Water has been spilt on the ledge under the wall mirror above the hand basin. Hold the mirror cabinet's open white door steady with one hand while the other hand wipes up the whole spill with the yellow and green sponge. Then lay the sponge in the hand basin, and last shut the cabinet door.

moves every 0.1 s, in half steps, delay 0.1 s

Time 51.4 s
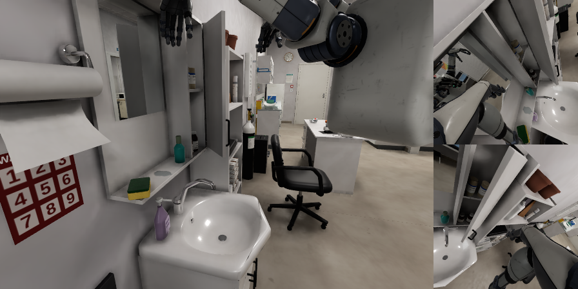C516 R554465477500600500453500588096t515488623i521606624m504606625r487607622l472604602e627442468 L475467422501600499547499412096t515512623i521394624m504394625r487393622l472396602e499453344

hold
R500502500 L500502500
R500510500e500510500 L500510500e500510500
R500522500e500522500 L500520500e500522500
R500530500e500532500 L500530500e500532500
R500538500e500538500 L500540500e500538500
R500546500e501544502 L500548500e499544498
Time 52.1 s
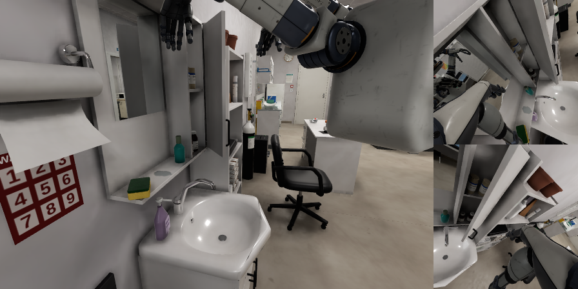C516 R554469477500600500453500588096t515488623i521606624m504606625r487607622l472604602e627447468 L475471422501600499547499412096t515512623i521394624m504394625r487393622l472396602e499457344

R500552500e503546503 L500552500e498550499
R500544500e502542501 L500544500e498544501
R500540500e500540500 L500540500e500540500
R500540500e500540500 L500540500e500538500
R500538500e500540500 L500538500e500538500
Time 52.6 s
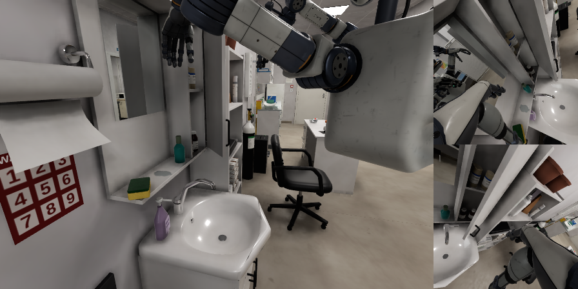C516 R554482477500600500453500588096t515488623i521606624m504606625r487607622l472604602e628458469 L475484422501600499547499412096t515512623i521394624m504394625r487393622l472396602e498469343

R500540500e500540500 L500538500e500540500
R500542500e500540500 L500542500e500542500
R500540500e500540500 L500540500e500540500
R500536500e499538498 L500538500e500538500
R500538500e500538500 L500538500e500538500
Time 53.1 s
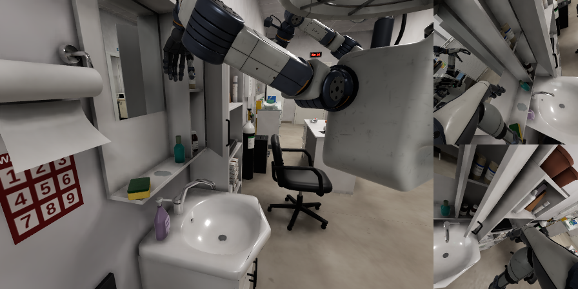C516 R554493477500600500453500588096t515488623i521606624m504606625r487607622l472604602e628470469 L475495422501600499547499412096t515512623i521394624m504394625r487393622l472396602e498481343

R500538500e500538500 L500538500e500538500
R500540500e500540500 L500540500e500540500
R500540500e500540500 L500540500e500540500
R500540500e500540500 L500540500e500540500
R500538500e500540500 L500538500e500538500
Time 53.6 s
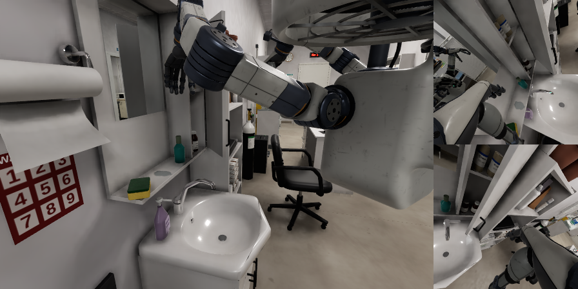C516 R554504477500600500453500588096t515488623i521606624m504606625r487607622l472604602e628480469 L475506422501600499547499412096t515512623i521394624m504394625r487393622l472396602e498492343

R500536500e499538498 L500536500e500536500
R500538500e500538500 L500538500e500538500
R500540500e500540500 L500540500e500540500
R500540500e500540500 L500540500e500540500
R500536500e499538498 L500536500e502536501
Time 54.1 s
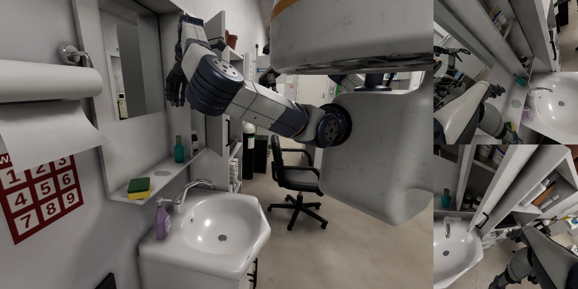C516 R554515477500600500453500588096t515488623i521606624m504606625r487607622l472604602e628491469 L475517422501600499547499412096t515512623i521394624m504394625r487393622l472396602e498502343

R500526500e499534496 L500528500e503530503
R500516500e497522497 L500516500e502520501
hold
hold
R500502500
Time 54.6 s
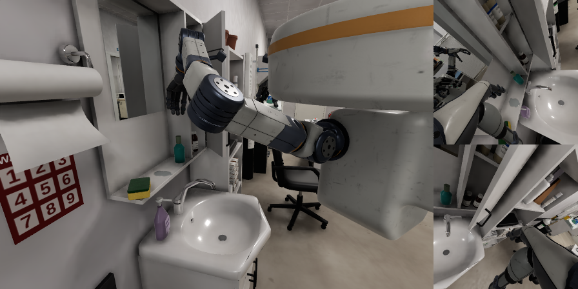C516 R554521477500600500453500588096t515488623i521606624m504606625r487607622l472604602e627498468 L475523422501600499547499411096t515512623i521394624m504394625r487393622l472396602e499509344

hold
L500502500
Rt500505501i500495501m500494500r500494500l500496502 L500504500t500495501i500505501m500506500r500506500l500504502
R497504505499500504500t500512501i500488501m500488500r500488500l500491505 L497512495500498500500t500489501i500512501m500512500r500512500l500509505
R494510510496500509500i500486501m500488500r500488500l500492504 L491524490500496500500t500492501i500507501m500512500r500512500l500508504
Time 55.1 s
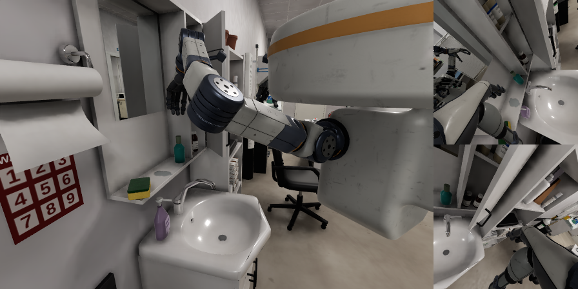C516 R554521477500600500453500588096t515489623i521604625m504605625r487605622l472604603e627498468 L475523422501600499547499412096t515511623i521396625m504395625r487394622l472396603e499509344

R491516515492500517500t500513500i500488500m500488500r500488500l500494503 L483544482500494500500t500494500i500505500m500505500r500505500
R485520521488502524500t500512500i500489500m500488500r500488500l501492503 L474564474500490500500t500496501i500502500r500503500l501502501
R482526527485502529500t500513500i500489500m500488500r500488500l501492503 L468580467500488500500t500483501i500510501m500503500r500501500
R479528530484502533500t500513500i500489500m500488500r500488500l501490502 L465588464500488500500t500493501i500502500m500502500
R479530530485502535500t500512500i500489500m500488500r500488500l500487500 L465592464500486500500t500484500i500507501m500506500
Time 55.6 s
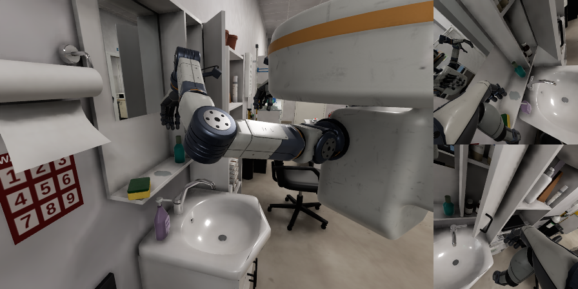C516 R550525481482598491454499589061t515509624i521584626m504585625r488585622l472590609e632506473 L470537416501600500553499415077t515498625i521407626m504405625r488406622l472405607e495526340

R479530530484502533500t500510500i500495500m500489500r500493500 L461590463500486500500t500508499i500496499m500499500e507622512
R481530530484502533500t500502500i500494500m500495500r500495500l499491499 L457588464498484501500i500497499m500499500
R479530530484502533500t500502500m500497500r500497500 L454584467498480501500
R479532530484502533500t500502500 L461564477498474501500
R479530530485502535500t501514497i500492498m500495499 L468540488498470501500
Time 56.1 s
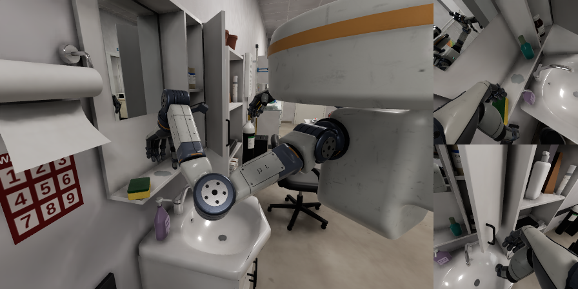C516 R543533489452585478456499590038t515520624i521573626m504572625r488573622l472575609e640520478 L459561406501600501565500424076t515498625i521407625m504407625r488406622l473405607e498557343

R479530530483502536500t500505499i500497499m500498499 L473526493498466501500
R479532530482502534500t500499500i500501500m500501500 L476518496500464500500
R479532528484502533500 L477514500500464500500
R479532530486502533500m500502501 L478510502501464502500
R477532531484502533500 L478506502501464502500
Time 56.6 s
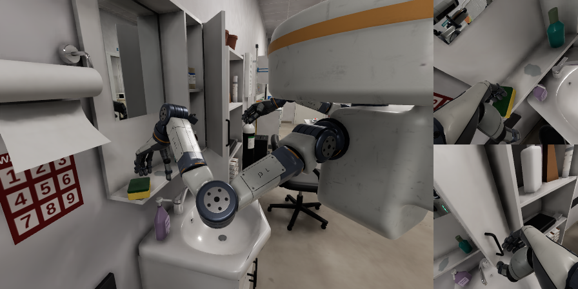C516 R537541497428561467458499591032t515524624i521570625m504571625r488572622l472574609e645535479 L451569404501600500586499449078t515499625i521407625m504407625r488406622l473405607e499559343

R477532529483502536500 L479504506500464500500
R474532528483502536500 L477502508500464500500
R476532527484502533500 L477500508500466500500e484450502
R480530524487502528500 L479500508500468500500e485446504
R483524521488502524500 L481500505500468500500e487464514
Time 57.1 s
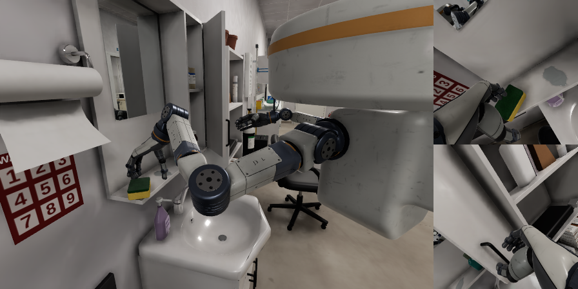C516 R530549504413529461460499591034t515523624i521571625m504572626r488572622l472574609e643550478 L445570405501600500598499481078t515499625i521407625m504407625r488406622l473405607e495550344

R486518516491502519500 L479500506502466499500e488496532
R491514513493502514500 L477500506500466500500e488520549
R494508508 L479500508500468500500e490524554
R499502502499500502500 L482500509501470502500e492516548
L487500506501478502500e495512536
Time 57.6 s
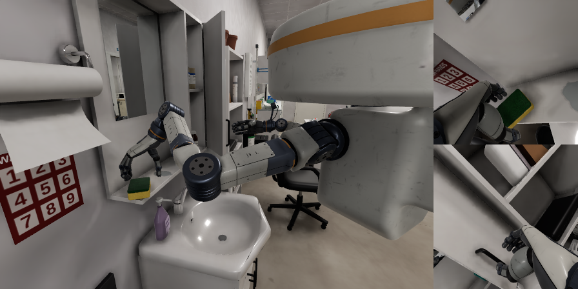C516 R526553509409513461461500592034t515523624i521571625m504572626r488572622l472574609e639558475 L439570407501600500599499513078t515499625i521407625m504407625r488406622l473405607e492549353

L492498502500486500500e498508523
L496500501500494500500
hold
hold
hold
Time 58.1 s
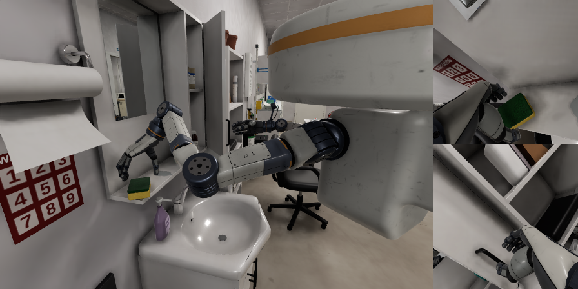C516 R526553508409512461461500592034t515523624i521571625m504572626r488572622l472574609e639558475 L437570407500600500597500524078t515499625i521407625m504407625r488406622l473405607e491550359

R491502496 L496508499
R481504493t500504500i500496500m500494499r500495500l501494500 L489518499498498501500
R472506487500502500500 L485528498
R465508485i500495500m500495500r500495500 L487534499t500495500i500507500m500506500r500506500l500505502
R464506483t500503500i500495500m500496500r500495500l500495500 L491534498t500489500i500513500m500512500r500512500l500511502
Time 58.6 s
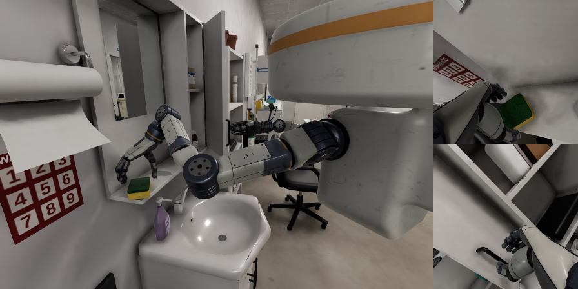C516 R523554507408512462461500592028t515526624i521568625m504567625r488569622l473570609e637558475 L435574407500600499597500525078t515499625i521407625m504407625r488406622l473405607e491551359

R468506488t500503500i500495500m500496500r500495500l500495500 L498532499t500489500i500513500m500512500r500512500l500511502
R475504490t500503500i500495500m500495500r500495500 L500528500t500489500i500513500m500512500r500512500l500512500
R481502493t500503500i500495500m500496500r500495500l500496500 L500522500t500490500i500505500m500505500r500505500l500504500
R489502497t500503500i500495500m500496500r500495500l500496500 L501518502t500490500i500505500m500505500r500505500l500504500
Rt500504500i500495500m500495500r500495500l500496500 Lt500501500i500501500m500501500r500507500l500504500
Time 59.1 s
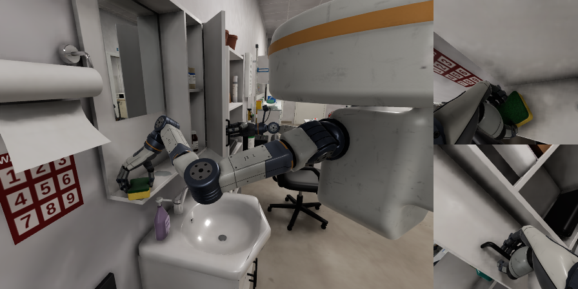C516 R515555503408512462461500592017t515529624i521561625m504561625r488561622l473563609e630558475 L434581407499600500597501525053t515489625i521421625m504421625r488420622l473420609e492553357

Rt500504500i500495500m500495500r500494500l500496500 Lt500497500i500504500m500502500l500505500
Rt500504500i500495500m500495500r500494500l500496500 Lt501492499i500506499m500504499r500507500l500505500
Rt500504500i500495500m500495500r500494500l500496500 Lt501487499i500508499
Rt499504500i500495500m500495500l500496500 L502508501m500504500
Rt499504500r500499499l500496500 Lt501488499i500507500m500504500r500504500l500502500
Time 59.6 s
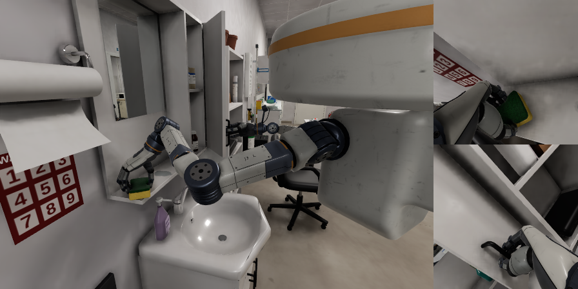C516 R514555503408512462461500592004t516535624i521554626m504554625r487554622l472557609e629558475 L434581407499600500597501525048t515487624i521424625m504423625r487426622l473426609e492553357

Rt500504500r500501499 Li500507500m500505500r500505500l500503500
Rt500504500l500501500 Lt500489499
L503506512499498498500i500507499m500505499r500505499l500503500
Rt500503499i500495498m500499500l500499500 L505506526499496498500t500489498i500507499r500505499l500503500
Rt501507497i499492497m500498499r500499500l500499500 L506506546501494498500t501489498i500507499m500504499r500505499l500503500
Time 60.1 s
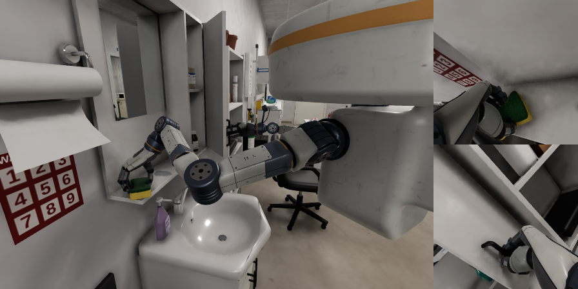C516 R514555503408512462461500592000t515539625i521552626m504551625r487554622l472556609e630558475 L434581407499600499597501526041t515483624i521427625m504427625r487428622l472428609e492554358

Rt501510496i499490497m500497499 L508506562501492498500m500504500r501505500
Ri499492497l501498499 L508506570500490500500t501491499l500502500
Rr500498499 L509504572500490500500t501493500i500504500r501504500l500502500
L509504574500488500500t501495500m500502500r500504499
Rl501500500 L509504574500490500500t501496500i500503500r500504499l500502500
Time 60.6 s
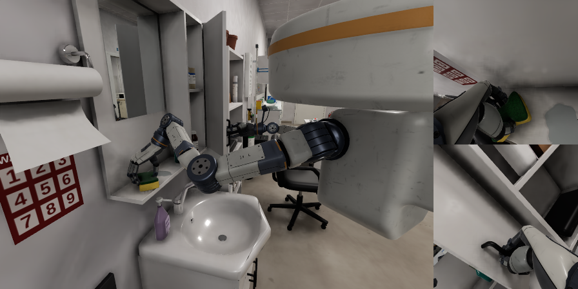C516 R514555503408512462462500592000t515540624i521552626m504548625r487553621l472554609e629558475 L435581422500600499594500534037t515481624i521429625m504429625r488431622l472431609e492556376

L510504570500492500500r500505499
L512504567502492499500t500496500
L515504562i500503500
L519504557t500496500
Rl499500500 L529502548500500500500
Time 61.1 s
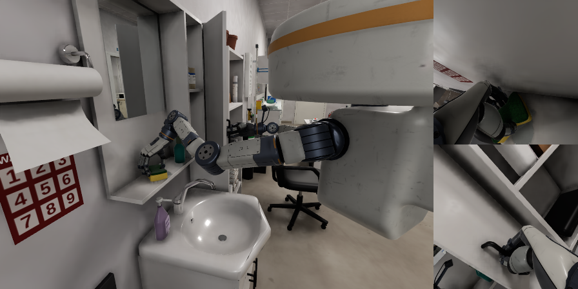C516 R514555503408512462462500592000t515540624i521551626m504548625r487552621l473555609e629558475 L438581440500600499591500542041t515485625i521429626m504429625r487432622l472432610e496552395

L539502537r500501500
L547504523i500503499
L552504509
L536504486
L515504465t499495500
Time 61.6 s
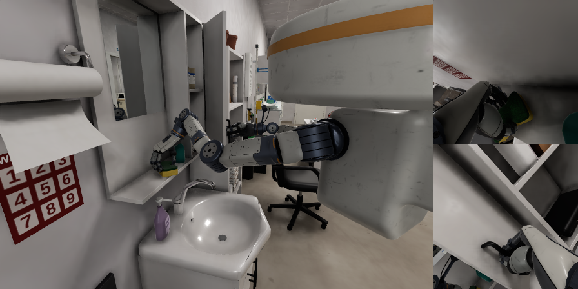C516 R514555503408512462461500592000t515540624i521551626m504548625r487552621l472555609e629558475 L447581447499600499591501542043t516486625i521428626m504429625r487431622l472432610e499554400

L502504460
L496504468m500501500
L497504480t498492499
Lt498490499i500504500m500502500
hold
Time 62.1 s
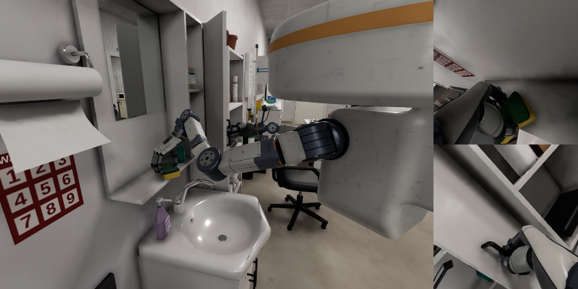C516 R514555504408512462461500592000t515540624i521551626m504548625r487552621l472555609e629558475 L449581441500600500591500542044t517488625i521428625m504429625r487432622l472433609e497557393

hold
L505490497500500500500t498492499
L514478496i500502499e483470476
L529476492500504500500t498493499e465438455
L540480485500508500500m500501499e467436445
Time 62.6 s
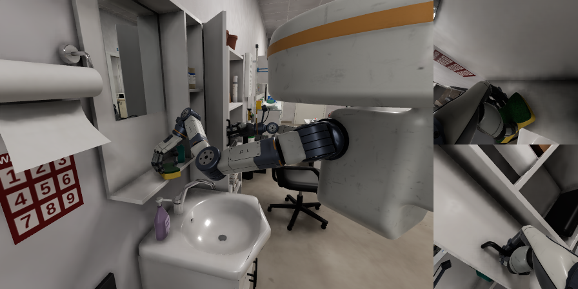C516 R514555503408512462461500592000t515540624i521551626m504548625r487552621l472555609e629558475 L450579441500600500591500541042t516486625i521429626m504430626r487432622l472433609e496554391

L545484484500508500500t499494500e477446452
L563488481499512498500t499495500m500501500e484454455
L589494476499520498500i500502500e488462445
L604506472499526498500e491470451
L609514473499528498500e494476460
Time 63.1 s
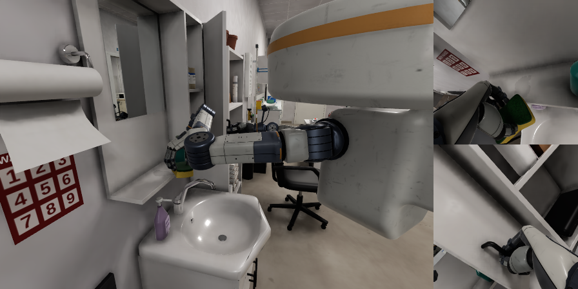C516 R514555503408512462461500592000t515540624i521551626m504548625r487552621l472555609e629557475 L466575436499600500595501531043t516487625i521429625m504429626r487432622l472433609e489540377

L603532481499530498500e497486474
L591552492499530498500
L577572502499528498500
L559588513499524498500
L543598522499520498500
